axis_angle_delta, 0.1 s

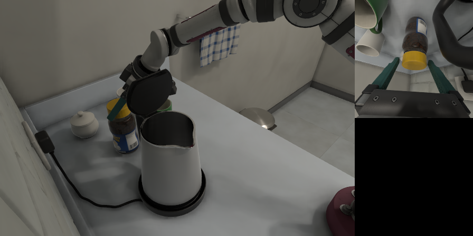R 616 -227 159, 61 -8 -79, 13 99 0, 80. Camera 387 288 535, 10 -78 -62, -99 -9 -4

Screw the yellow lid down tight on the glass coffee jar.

position: 0.1 0.0 0.1; rotation: 0.00 0.00 1.00 12.0
